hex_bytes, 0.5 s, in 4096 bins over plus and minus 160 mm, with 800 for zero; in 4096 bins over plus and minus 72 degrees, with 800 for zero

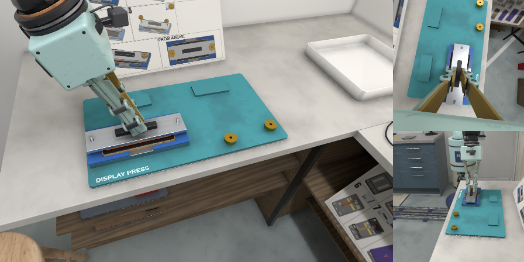R -113 388 371, 29 95 10, 33 0 -94, 15. Base. Camera 461, 3 74 67, 100 -5 0

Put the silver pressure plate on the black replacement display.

7FA7FF82B800800800D7C800800800
